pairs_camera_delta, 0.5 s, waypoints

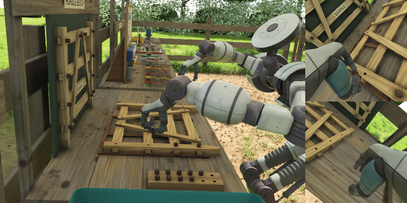R 245 -147 2014, -4 95 29, -98 2 -20, 52, tips 21 22 153, 30 94 155, 5 94 155. L -2 130 1243, -7 95 30, 84 21 -49, 4, tips 24 -40 133, 27 -73 135, 9 -55 81. Base. Camera 588, 5 -96 -29

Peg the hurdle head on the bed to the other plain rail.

R: position x=+0 y=+0 z=+0 rotation rx=-0.1 ry=+0.0 rz=+0.0 grip=-1 thumb thumb_x=+0 thumb_y=+0 thumb_z=+0 index index_x=+0 index_y=+0 index_z=+0 middle middle_x=+0 middle_y=+0 middle_z=+0 | L: position x=-17 y=+4 z=+25 rotation rx=+0.0 ry=-0.2 rz=+0.4 grip=-4 thumb thumb_x=+0 thumb_y=-3 thumb_z=-1 index index_x=+1 index_y=+3 index_z=-1 middle middle_x=+0 middle_y=+0 middle_z=+0 | base forward=+0 left=+0 turn_left=+0.0
